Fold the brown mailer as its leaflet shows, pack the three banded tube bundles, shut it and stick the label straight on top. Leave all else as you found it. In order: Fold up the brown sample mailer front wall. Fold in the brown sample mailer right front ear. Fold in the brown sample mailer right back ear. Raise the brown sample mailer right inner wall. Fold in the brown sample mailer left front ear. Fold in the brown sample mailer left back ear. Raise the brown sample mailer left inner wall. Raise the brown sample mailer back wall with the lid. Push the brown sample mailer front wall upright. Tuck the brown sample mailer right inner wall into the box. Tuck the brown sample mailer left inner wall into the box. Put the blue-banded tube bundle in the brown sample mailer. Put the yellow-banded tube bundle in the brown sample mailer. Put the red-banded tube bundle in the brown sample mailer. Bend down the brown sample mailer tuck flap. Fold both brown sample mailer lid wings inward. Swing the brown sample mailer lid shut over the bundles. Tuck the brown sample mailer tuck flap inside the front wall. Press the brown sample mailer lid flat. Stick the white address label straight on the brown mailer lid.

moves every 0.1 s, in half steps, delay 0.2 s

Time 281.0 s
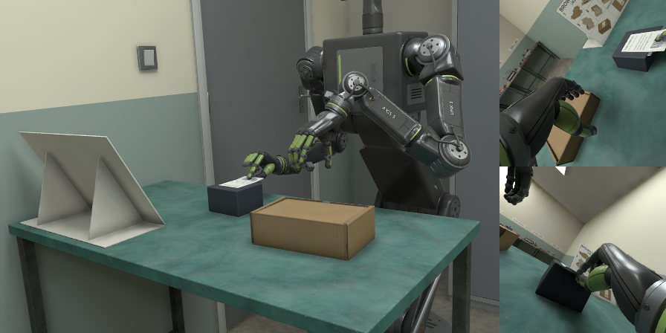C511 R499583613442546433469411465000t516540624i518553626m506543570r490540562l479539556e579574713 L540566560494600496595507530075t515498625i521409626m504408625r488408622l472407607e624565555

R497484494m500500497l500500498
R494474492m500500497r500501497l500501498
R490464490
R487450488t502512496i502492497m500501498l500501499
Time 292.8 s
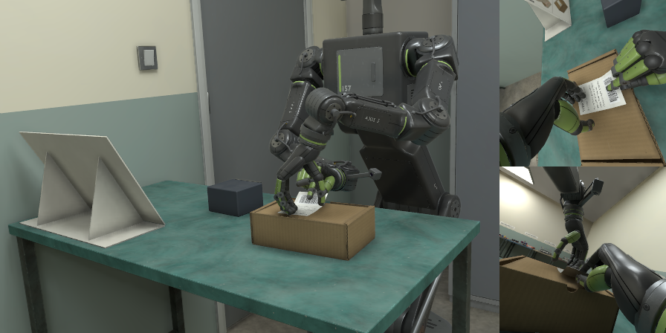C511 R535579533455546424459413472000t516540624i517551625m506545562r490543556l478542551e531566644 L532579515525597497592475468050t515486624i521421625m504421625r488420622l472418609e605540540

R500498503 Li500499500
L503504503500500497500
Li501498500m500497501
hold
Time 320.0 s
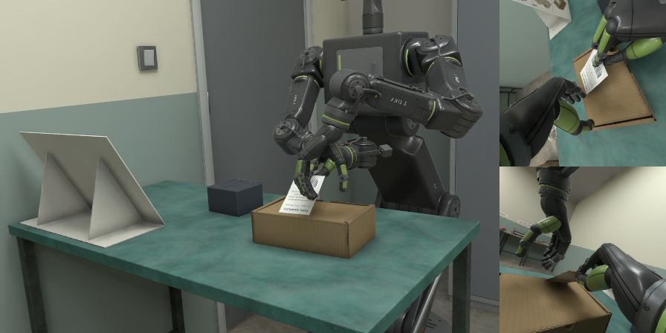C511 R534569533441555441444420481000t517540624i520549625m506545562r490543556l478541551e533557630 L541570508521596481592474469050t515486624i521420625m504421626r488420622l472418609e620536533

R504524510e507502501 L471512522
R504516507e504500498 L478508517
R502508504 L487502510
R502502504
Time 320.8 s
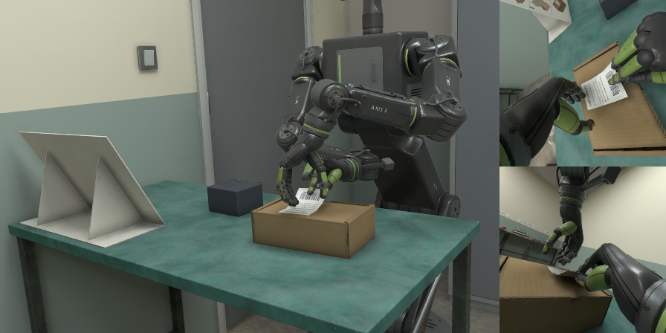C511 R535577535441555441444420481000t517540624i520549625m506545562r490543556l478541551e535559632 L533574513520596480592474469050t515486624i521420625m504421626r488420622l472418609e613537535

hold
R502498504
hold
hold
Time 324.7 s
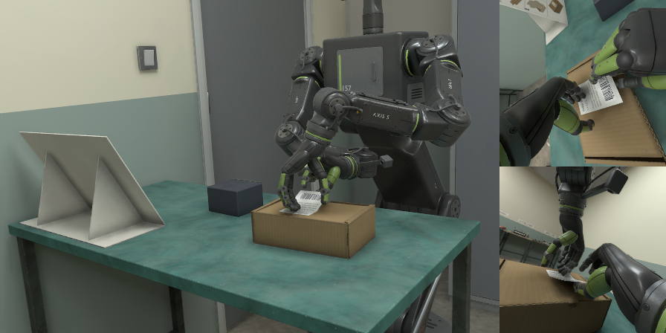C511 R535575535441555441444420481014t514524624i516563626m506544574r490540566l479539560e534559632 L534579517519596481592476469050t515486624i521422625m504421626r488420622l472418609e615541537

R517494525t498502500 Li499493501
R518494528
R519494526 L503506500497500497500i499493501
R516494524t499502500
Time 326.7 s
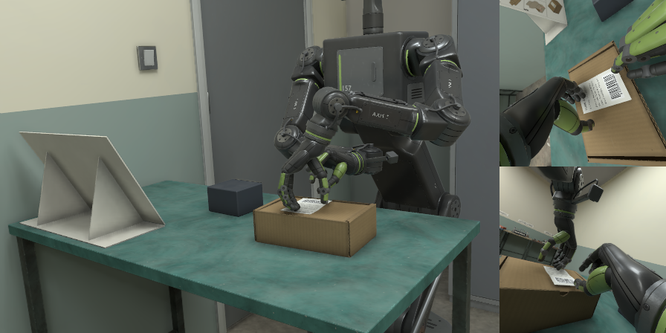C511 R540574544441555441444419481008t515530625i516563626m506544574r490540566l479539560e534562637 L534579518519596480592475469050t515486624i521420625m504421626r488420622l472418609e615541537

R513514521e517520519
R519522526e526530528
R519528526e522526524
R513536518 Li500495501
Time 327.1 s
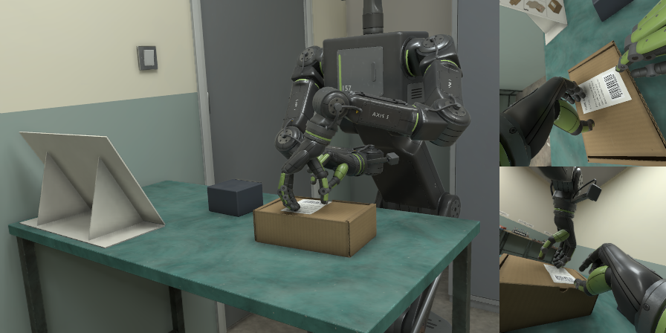C511 R542576546441555441444419481008t515530625i516563626m506544574r490540566l479539560e535564639 L534579518519596480592475469050t515486624i521420625m504421626r488420622l472418609e615541537

R506540508 Li501495501
R501540501
R499536499
R499528499
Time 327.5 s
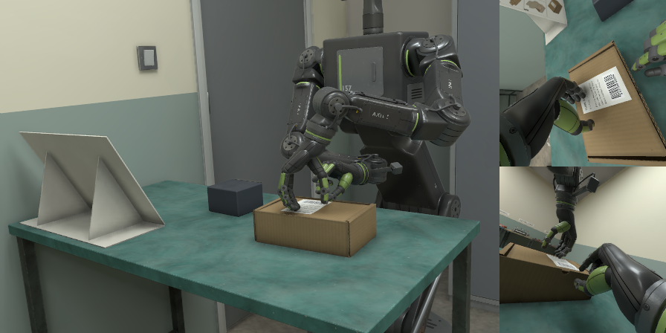C511 R545584550441555441444419481008t515530625i516563626m506544574r490540566l479539560e539568643 L534579518519596480592475469050t515486624i521420625m504421626r488420622l472418609e615541536

R499516499
R497506500 Li500495500
Ri499500500
hold
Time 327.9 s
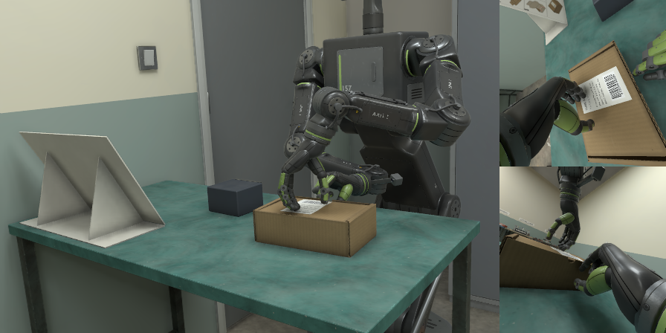C511 R545590549441555441444419481008t515530625i516563626m506544574r490540566l479539560e542569643 L534579517519596480592475469050t515486624i521420626m504421626r488420622l472418609e615541536

hold
Ri500501500
R499498499
R496498496
R500498503
hold
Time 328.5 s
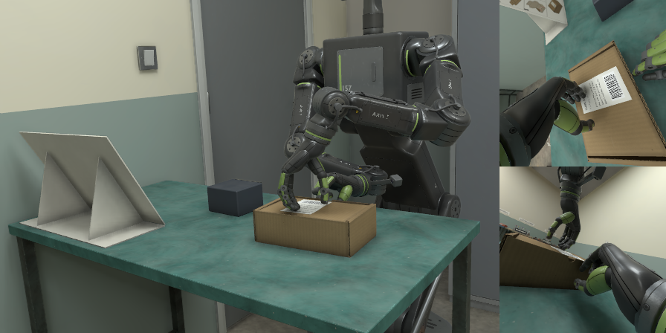C511 R544591549441555441444419481008t515530625i515563625m506544574r490540566l479539560e542569643 L534579517519596480592475469050t515486624i521420625m504421626r488420622l472418609e615541537

hold
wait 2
Li500496501
L501504501501500496500
L503504500508498494500
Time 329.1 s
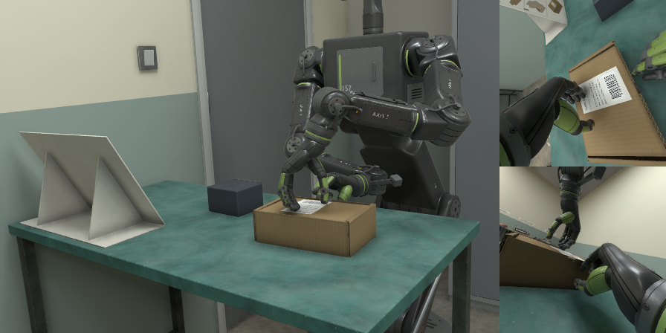C511 R544591549441555441444419481008t515530625i515563625m506544574r490540566l479539560e542569643 L534579517519596480592475469050t515486624i521420625m504421626r488420622l472418609e615541537

L503506500515496493500
L503506503521494490500i500497500
L503504506522494488500
L507504510515498490500
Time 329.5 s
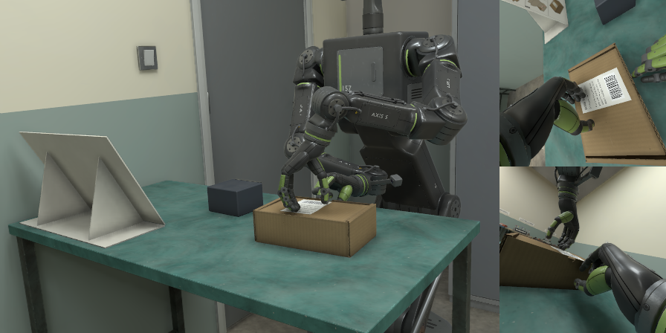C511 R544591549441555441444419481008t515530625i515563625m506544574r490540566l479539560e542569643 L534579517523597489592475469051t515486624i520420626m504421626r488420622l472418609e613540537

L510504515507500496500
L512504520500500497500i501499500m500499500
L515504522497500497500
L515502525494502500500
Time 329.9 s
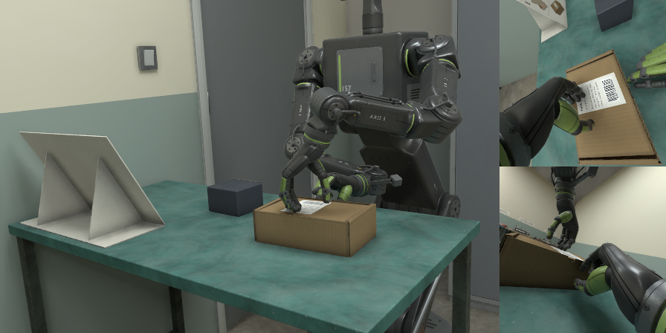C511 R544591549441555441444419481008t515530625i515563625m506544574r490540566l479539560e542569643 L535579519527596499591474468051t515486624i520418626m504421625r488420622l472418609e611538537

L516502527493502502500i501500499
L516502527493502502500
L515502525493504502500i500501500
L513502524493502502500
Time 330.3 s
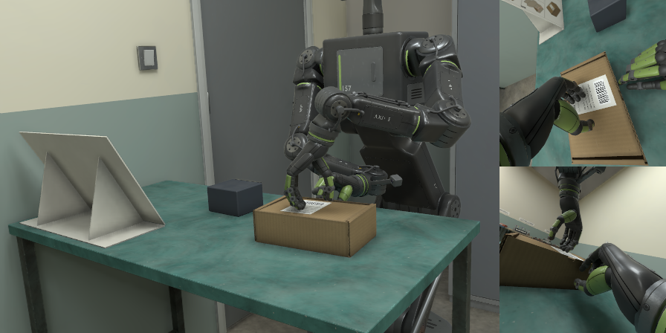C511 R544591549441555441444419481008t515530625i515563625m506544574r490540566l479539560e542569643 L538579524526596494591474468051t515486624i521419625m504421625r488420622l472418609e615541537

L513502524494502500500
L515502522494502500500
L515504522494502500500
L513504524494502500500i501499500
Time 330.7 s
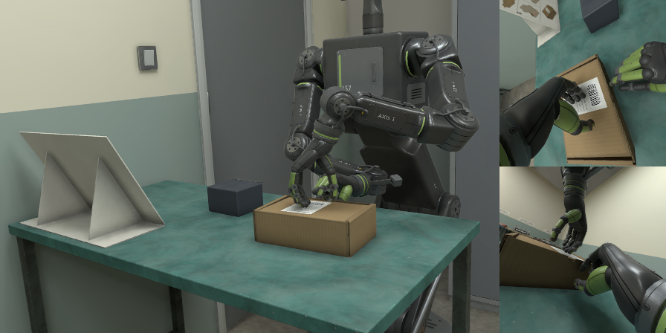C511 R544591549441555441444419481008t515530625i515563625m506544574r490540566l479539560e542569643 L541579528524596489591474468050t515486624i521421625m504421625r488420622l472418609e620544537

L513504521494502500500
Ri499500500 L513504521494502500500
L513506521494502500500
L512506520496502499500i501498501
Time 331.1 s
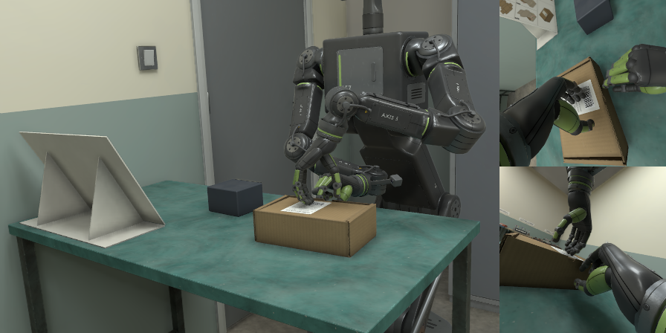C511 R544591549441555441444419481008t515530625i515563625m506544574r490540566l479539560e542569643 L543579532522596485591474468050t515486624i521422625m504420625r488420622l472418609e624545537

Ri499501500 L510504515496502499500
Ri500501500 Li501497501
hold
Li501496501
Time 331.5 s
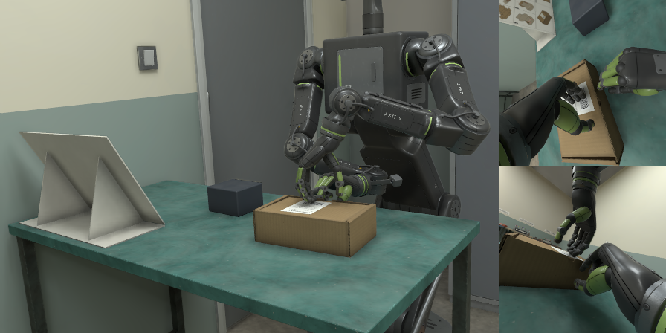C511 R544591549441555441444419481008t515530625i515563625m506544574r490540566l479539560e542569643 L545579535521596481591474468050t515486624i521422625m504420625r488420622l472418609e627547537

hold
R502498504 L502502504i501496500
R506496511 L502492504
R510494518 L501478504i501496500
R513494521 L500466503i500499500
R515490522e509512517 L503464500i499502500
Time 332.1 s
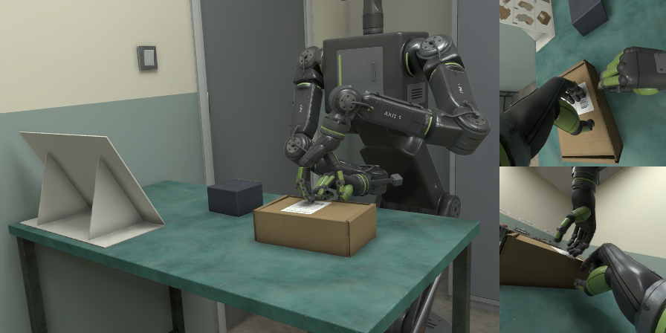C511 R545590550441555441444420481009t515530625i515563625m506544574r490540566l479539560e542570643 L545578535521596481591473468051t515486624i522419626m504420625r488420622l472418609e627546537

R512478525e508514524 L513466493
R511466529e499510521 L527466484
R511456535 L538460475
R514452538 L545454471
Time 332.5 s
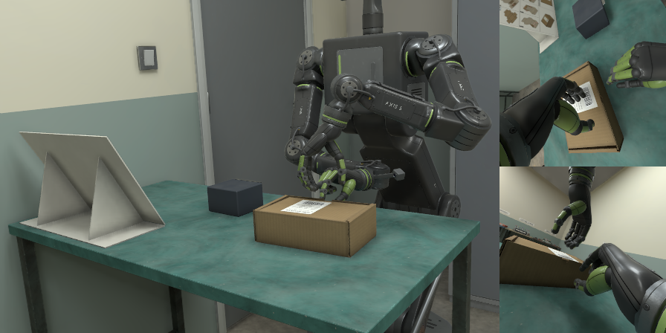C511 R548587555441555441444420481009t515530625i515564625m506544574r490540566l479539560e543572647 L547571534521596481591473468051t515486624i521420626m504420625r488420622l472418609e627544536

R512458534e500510520 L548450471
R508470524e512514522 L545454474
R503484514 L535462478
L525472483
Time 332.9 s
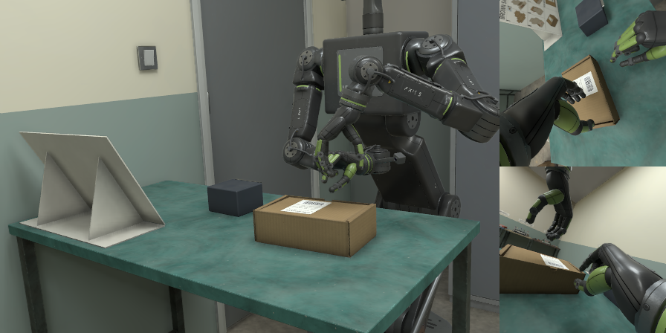C511 R551578562441555441444420481009t515530625i515564625m506544574r490540566l479539560e541574652 L557562527521596481591474468050t515486624i521420626m504420625r488420622l472418609e634539533

L513484493
hold
hold
R500496503t500499500 L500498503t500501500i500499500m500499500r500499500l500499500
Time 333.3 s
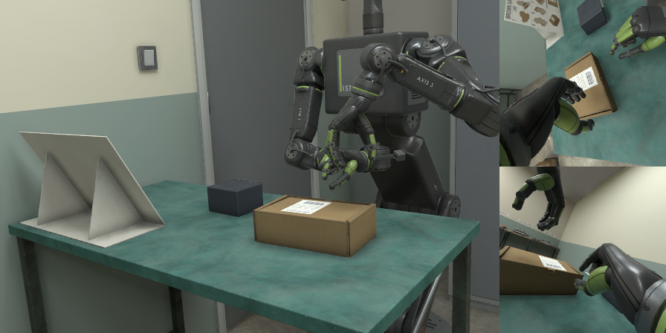C511 R551577563441555441444419481009t515530625i515564625m506544574r490540566l479539560e542575654 L562557523521596481591473468050t515486624i521420626m504420625r488420622l472418609e638536531

R499486507t500487500i500513500 L508494500t500513500i500487500m500487500r500487500l501492500
R496476513t500475500i499525500 L518488498t500523499i500476499m500477500r500479500l500483496
R495470517t500466500i499533500e502504513 L527484495t500523499i500478499m500477500r500477500l500484494
R493464519t500470498i500529498e509510520 L531484494t500515498i500487498r500486499
R493462521t500481497i501518497 L531482494l499493496
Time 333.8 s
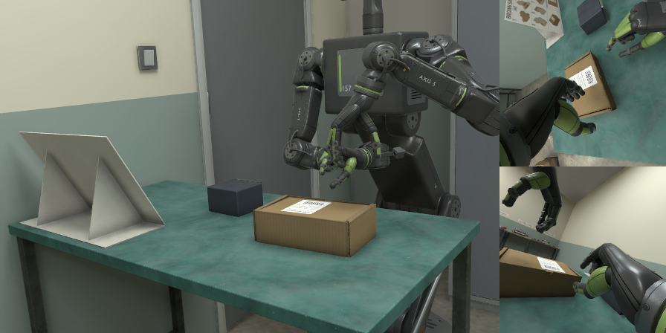C511 R550575564441555441444419481027t515518625i515576626m506544574r490540566l479539560e541575654 L563556523521596481591473468075t515497625i521407626m504408626r488407622l473408608e640535531

R493462521 L531482494l499494497
R493460519 L531482494l499494497
R493462519 L531482494
R493468519 L527484495
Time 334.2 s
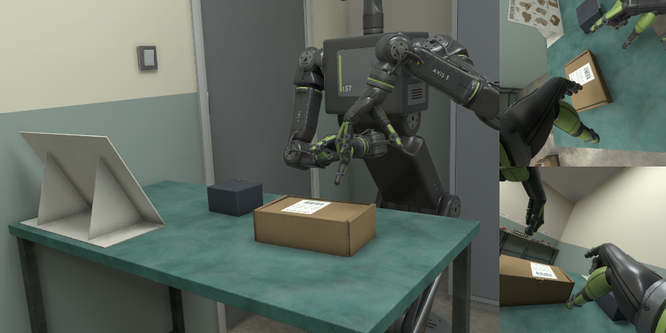C511 R549567568441555441444419481071t515488623i515605624m506544574r490540566l479539560e541576658 L570552521521596481591474468096t515512623i521394624m504394626r488393621l473400604e645533530

R495474514 L523486497
R497484509
R499494504 L504496501
hold
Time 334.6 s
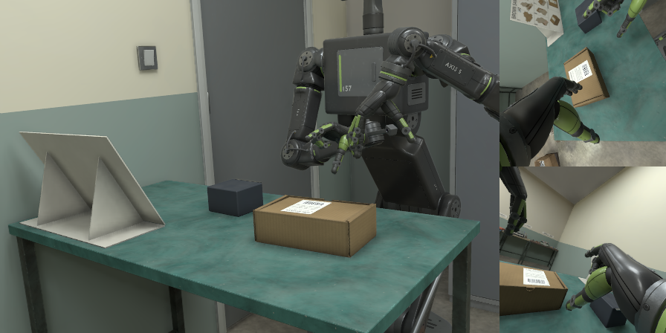C511 R548560571441555441444419481072t515487623i515606623m506544574r490540566l479539560e540576658 L576549519521596481591473468096t515512623i521394624m504394626r488393621l472396602e650531530

hold
hold
hold
hold
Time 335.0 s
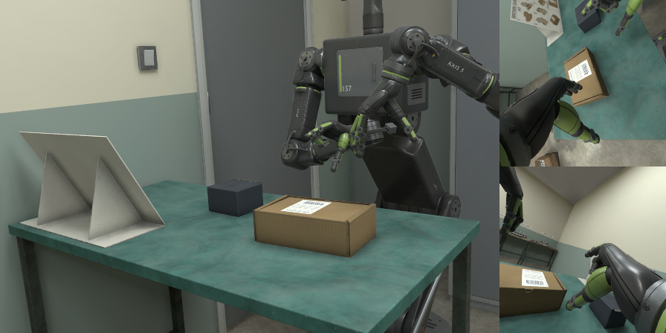C511 R547560571441555441444419481072t515487623i515606623m506544574r490540566l479539560e539576658 L577549519521596481591473468096t515512623i521394624m504394626r487393621l472396602e651531530

hold
hold
hold
hold
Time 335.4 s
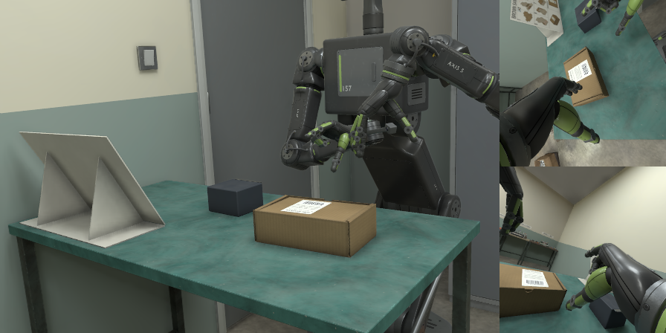C511 R547560571441555441444419481072t515487623i515606623m506544574r490540566l479539560e540576658 L577549519521596481591473468096t515512623i521394624m504394626r487393621l472396602e651531530

done
